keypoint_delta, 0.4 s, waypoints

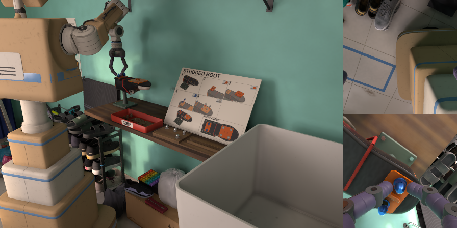R -304 322 1529, 0 100 0, -99 0 13, 16, tips 0 -17 146, 0 16 146. L -742 543 1419, 0 100 0, 97 0 -26, 126, tips 0 75 146, 0 -74 147. Base. Camera 1269, 0 35 94, 100 0 0

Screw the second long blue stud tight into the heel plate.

R500500501493500532508500465t500500500i500500500 L500500500499500500499500500 B500501500
